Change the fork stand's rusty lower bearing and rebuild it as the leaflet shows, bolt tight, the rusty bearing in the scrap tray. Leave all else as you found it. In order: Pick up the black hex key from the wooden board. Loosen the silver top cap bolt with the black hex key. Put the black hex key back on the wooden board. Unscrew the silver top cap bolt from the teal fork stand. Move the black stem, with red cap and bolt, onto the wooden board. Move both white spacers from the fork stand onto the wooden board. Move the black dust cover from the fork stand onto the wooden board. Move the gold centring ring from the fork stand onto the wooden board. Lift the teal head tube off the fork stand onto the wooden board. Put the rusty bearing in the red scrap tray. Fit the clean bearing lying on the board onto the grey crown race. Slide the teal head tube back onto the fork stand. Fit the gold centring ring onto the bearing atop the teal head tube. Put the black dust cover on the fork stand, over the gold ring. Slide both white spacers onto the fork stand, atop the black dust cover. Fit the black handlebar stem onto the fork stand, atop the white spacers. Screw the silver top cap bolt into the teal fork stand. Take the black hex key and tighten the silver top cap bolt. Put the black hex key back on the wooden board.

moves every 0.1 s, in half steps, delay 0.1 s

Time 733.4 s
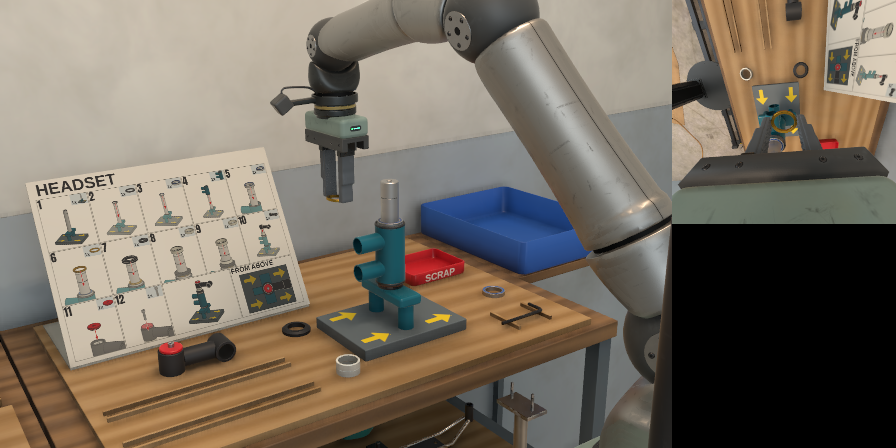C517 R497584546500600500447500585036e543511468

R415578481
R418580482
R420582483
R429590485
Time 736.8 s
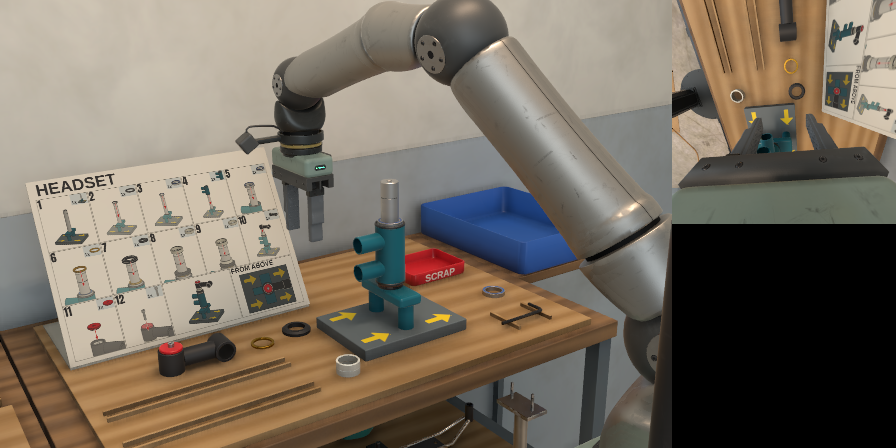C517 R489594544499600500447499585061e537515469

R615478525499500498500
R609486523
R576510518
R538532508
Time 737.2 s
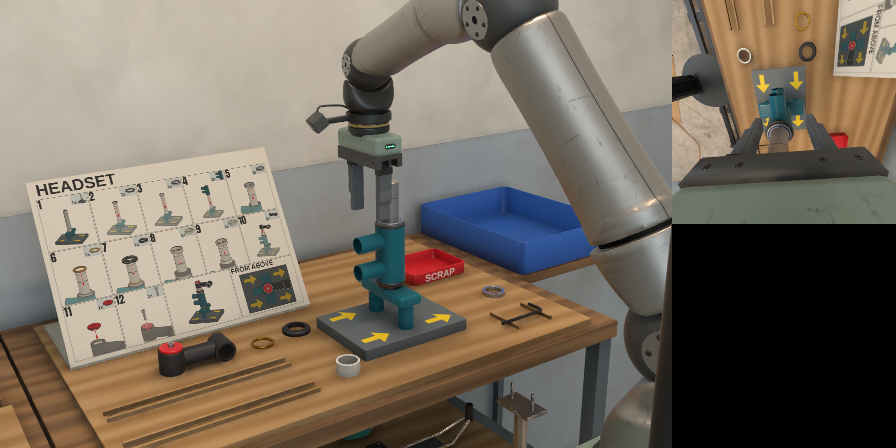C517 R515589549500600500447500585061e549508468

R511538503
R502528501e488508501
R500514500
hold
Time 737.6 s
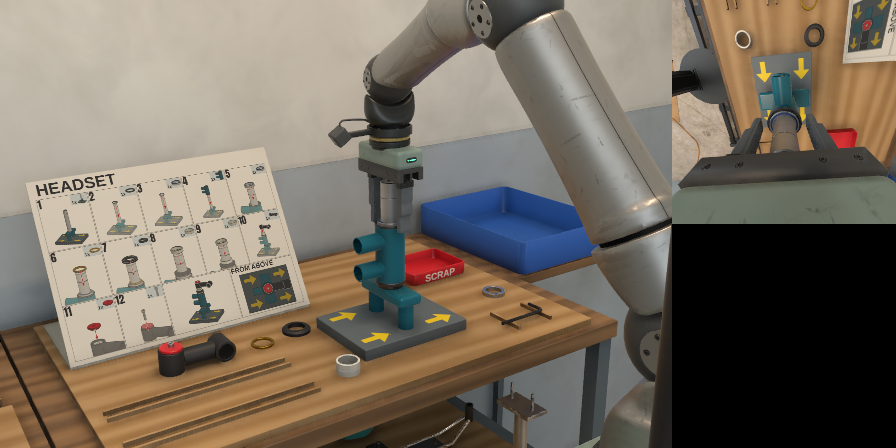C517 R520595551500600500447500585061e549508470

hold
hold
R498500501500500500476
hold
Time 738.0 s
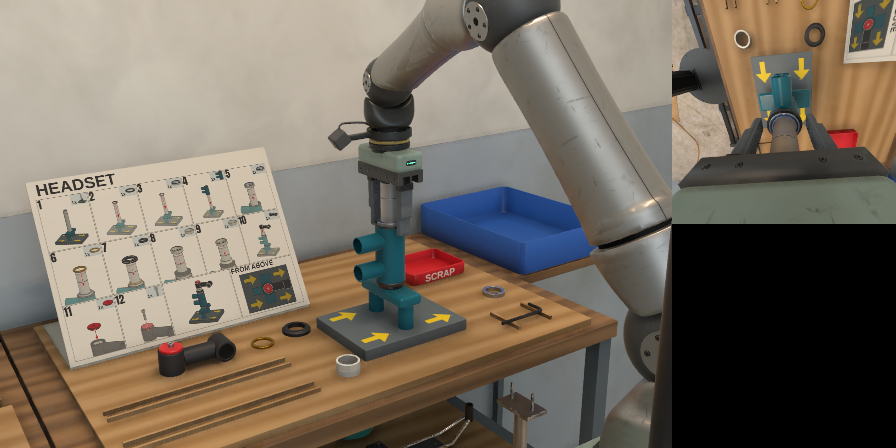C517 R520596550500600500447500585061e549509470

R500502500
hold
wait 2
R500482500
R500460500
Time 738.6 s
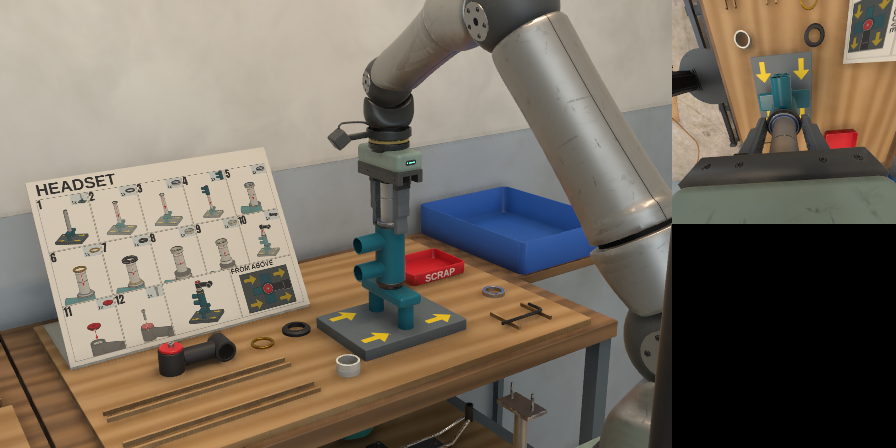C517 R520596551500600500447500585048e548509470

R500432500
R500414500
R500404500
R500404500
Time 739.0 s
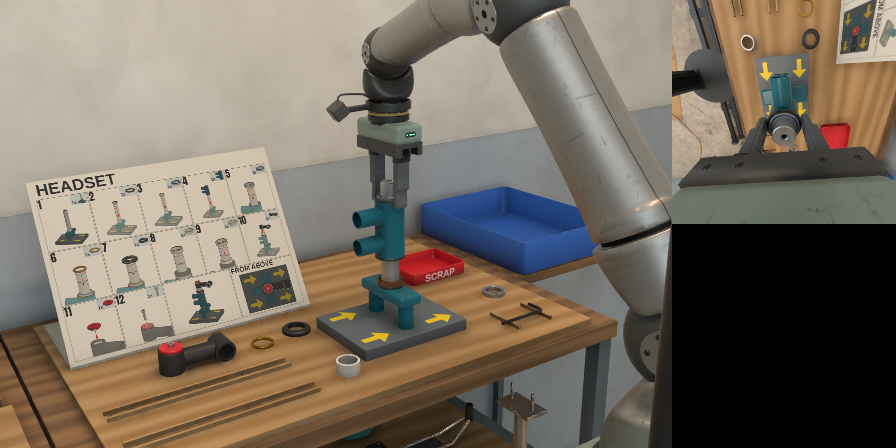C517 R520583550500600500447500585048e551506467

R500404500
R500404500
R500410500
R496420499
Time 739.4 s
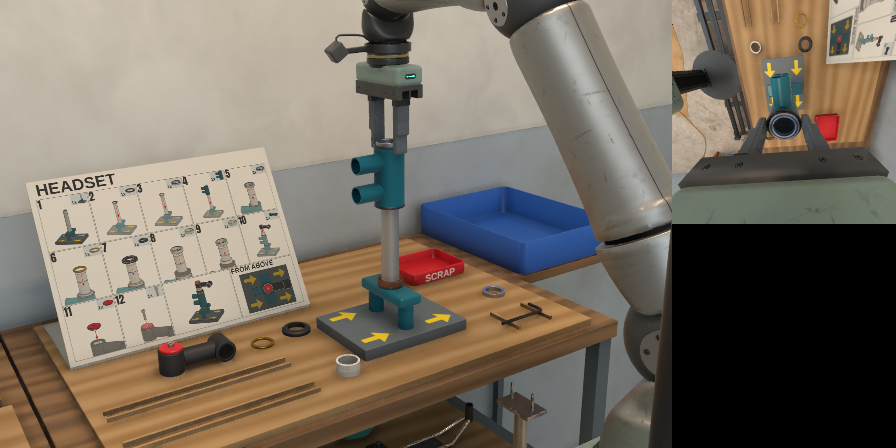C517 R520561550500600500447500585048e553505466

R475444484
R449476469
R429518456
R422556452
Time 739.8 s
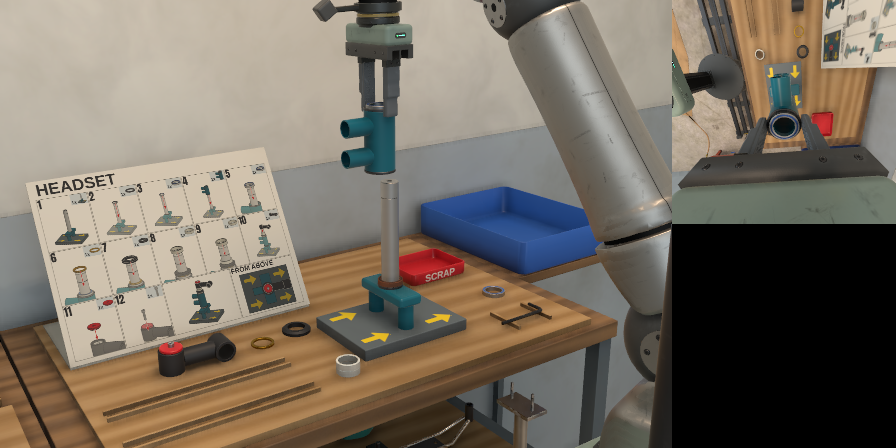C517 R514549547500600500447500585048e552505466

R422576452
R428584454500498500500
R441596463
R455604473
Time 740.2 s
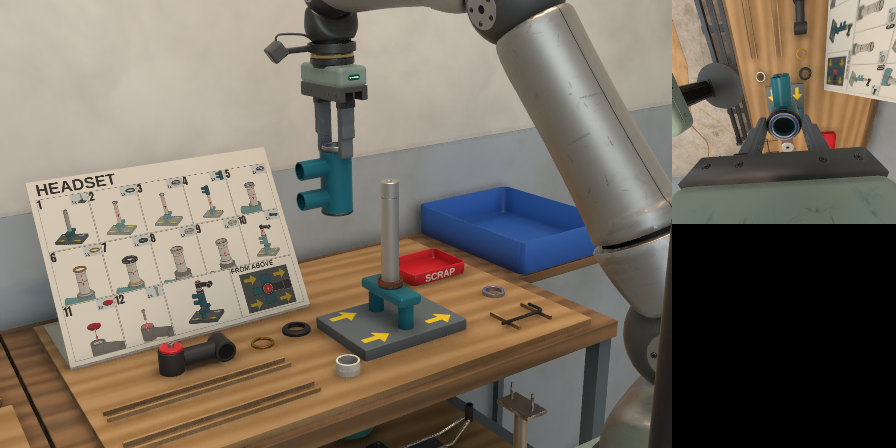C517 R497565537500600500447500585048e547506461

R472612483
R487616491
R497616497
R500612500500498500500
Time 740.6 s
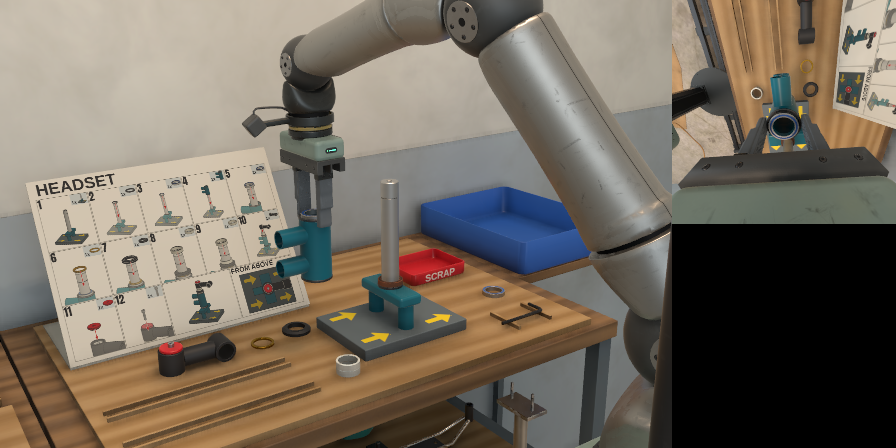C517 R490590532500600500446500584048e541509461

R502592499
R502570499
R502546499
R500528500
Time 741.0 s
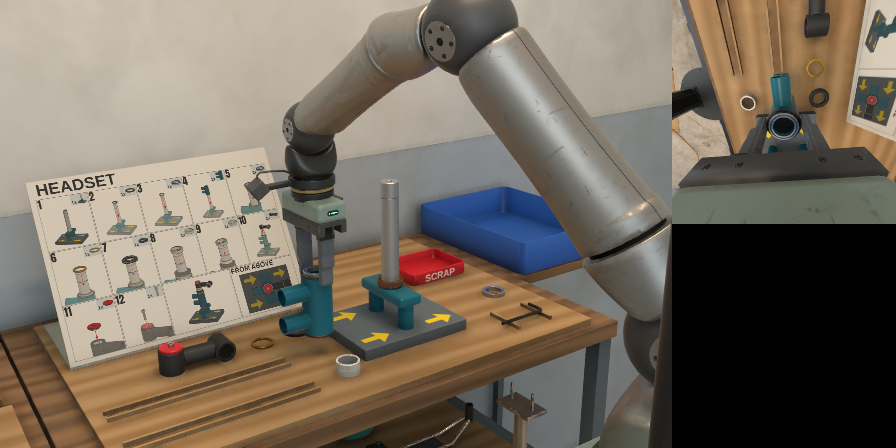C517 R490611532500600500446500584048e536514465

R500522500
R500520500
R500510500
hold
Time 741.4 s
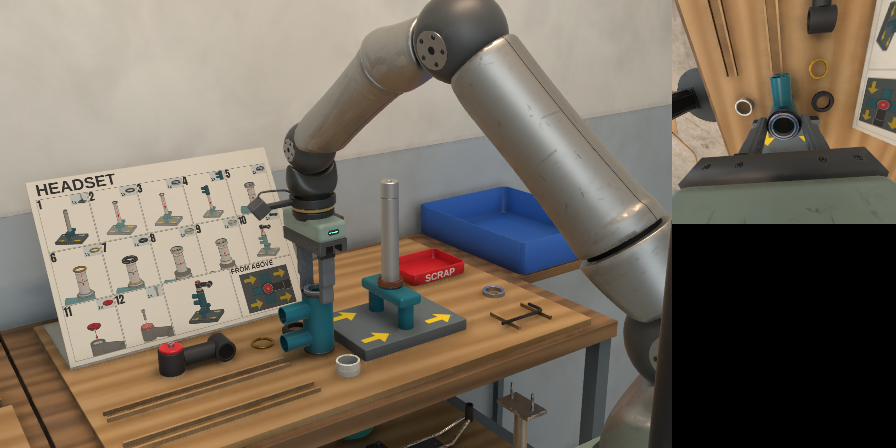C517 R490617532500600500446500584048e534515466

R500498500
hold
R500500500500500500514
hold
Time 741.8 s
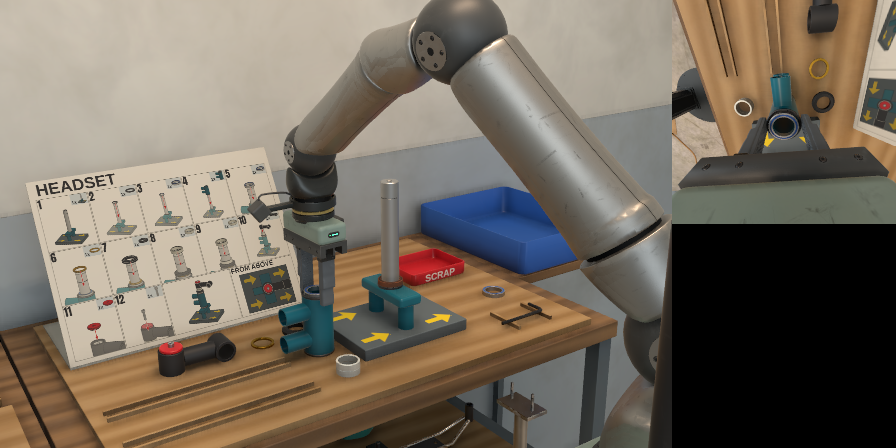C517 R490617532500600500446500584049e534516466

hold
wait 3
R502478501499504504500
R505454503497506511500
R515428508497510518500
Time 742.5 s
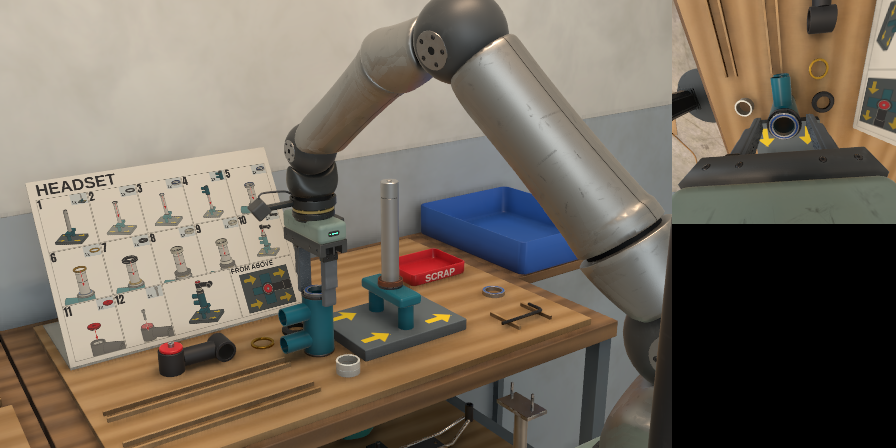C517 R490616532499600500447500585062e535515466

R525412516495514520500
R540404524492516523500
R551406531493516525500
R558408535493516525500
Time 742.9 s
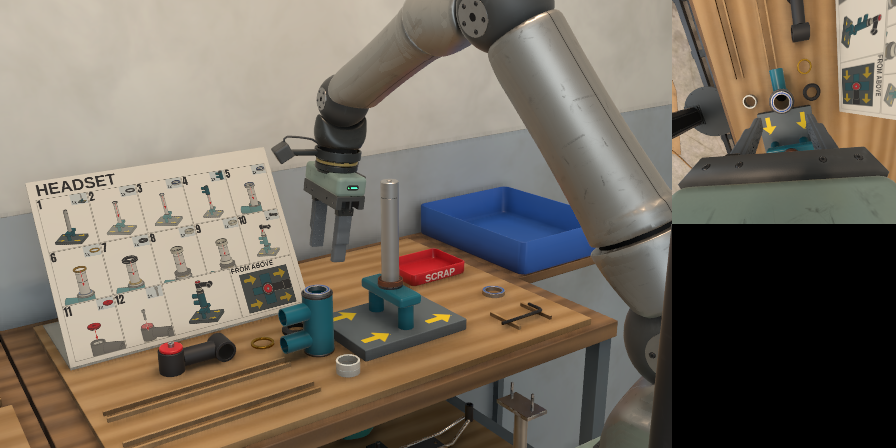C517 R496597536484599497455495589062e547507464

R562410536493516525500
R565416539493518527500
R565428539492520531500
R556482536490524538500
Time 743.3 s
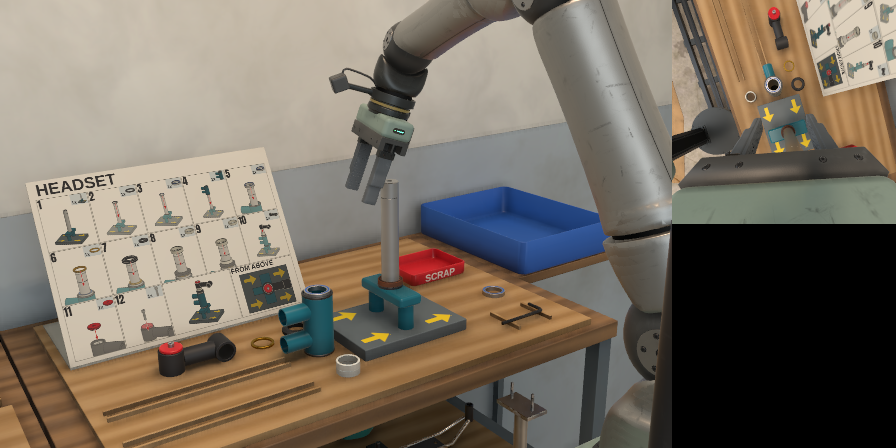C517 R510578544464593495469493595062e561501464

R542544530487528543500e522504525
R520586519490524536500
R504606507492520529500
R496612501493518525500
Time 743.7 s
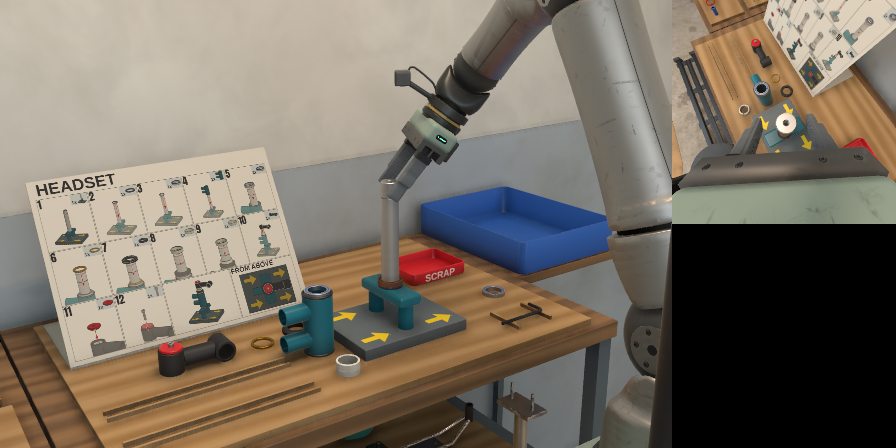C517 R519583550438579498489494599062e566502469

R496608501494516523500
R498592501495512520500
R498572501496510516500
R498550501498506509500
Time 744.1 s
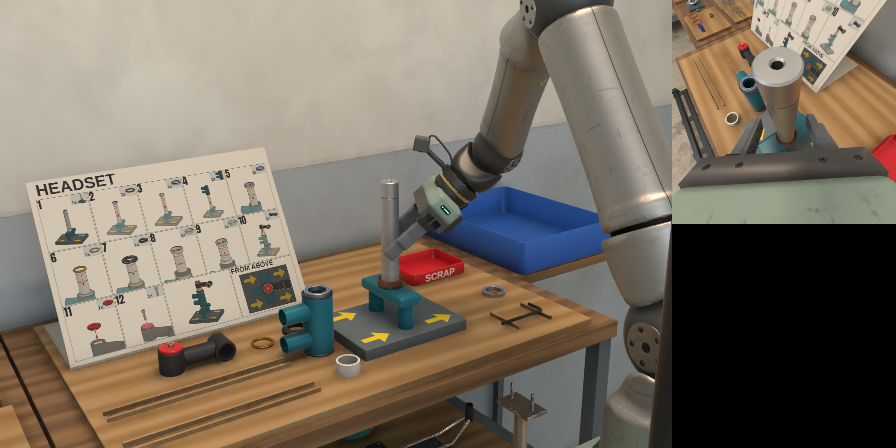C517 R518606550425566502501498600062e566508481

R500534500499504504500
R500524500499504504500
R500520500
R500514500
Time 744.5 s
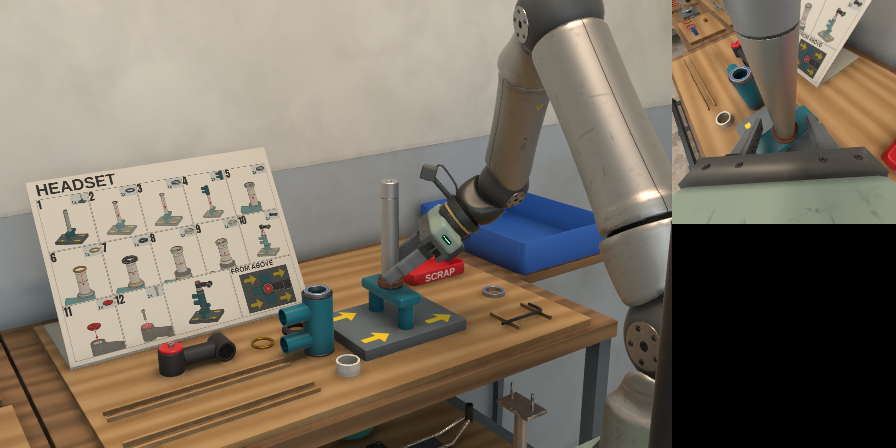C517 R518615551422562505505499600062e565512486

hold
hold
R500498500500500500467
hold
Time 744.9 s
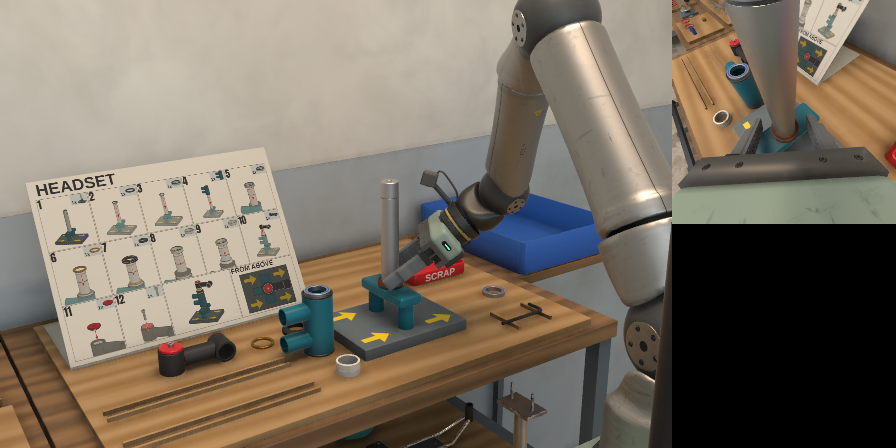C517 R518617551422562505506500600062e565513487

hold
hold
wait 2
R500480500
R500458500
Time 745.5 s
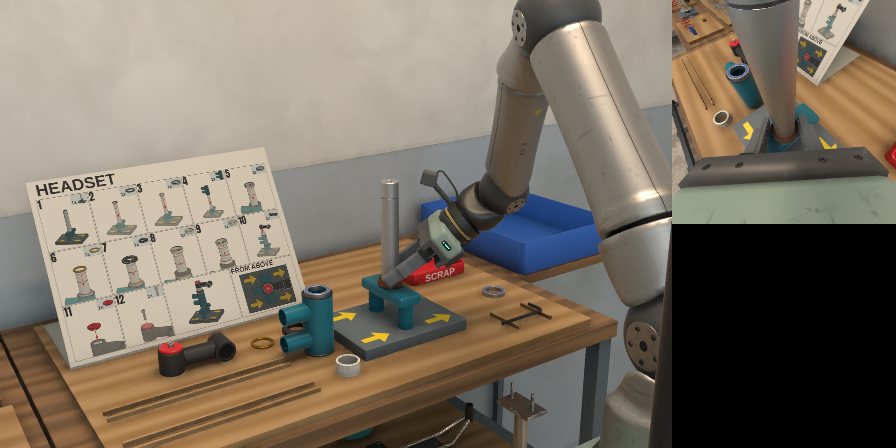C517 R518617551421562505506500600039e565513487

R499432498
R500414500
R500404500
R500404500
